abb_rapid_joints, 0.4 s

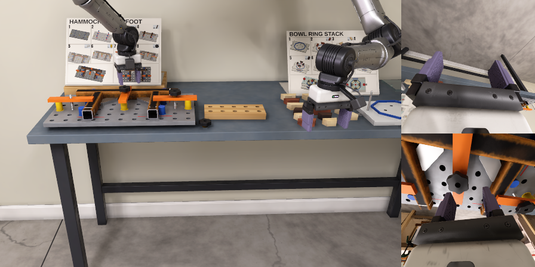R joints -19 81 -105 114 -49 -46 121, -163 -450 140, -1 0 -100, -19 98 0, 56. L joints 35 17 -61 94 38 -97 59, 446 49 179, 0 0 -100, 0 -100 0, 94. Torso joints 613. Base. Camera 1278 -462 593, -88 18 -44, 20 98 0
T_ROB_R: MoveAbsJ [-18.6,81.3,-105.3,114.4,-49.4,-46.5,120.8], vmax, fine, tool0;
T_ROB_R: g_MoveTo 55.7;
T_ROB_L: MoveAbsJ [34.8,17.2,-60.9,93.6,38.4,-96.6,59.0], vmax, fine, tool0;
T_ROB_L: g_MoveTo 94.0;
Set_torso [612.9];
Set_base [0.0,0.0,0.0];

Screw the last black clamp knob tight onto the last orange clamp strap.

T_ROB_R: MoveAbsJ [-13.0,77.4,-103.8,126.3,-32.8,-55.1,86.8], vmax, fine, tool0;
T_ROB_R: g_MoveTo 63.7;
Set_base [0.0,0.1,0.0];
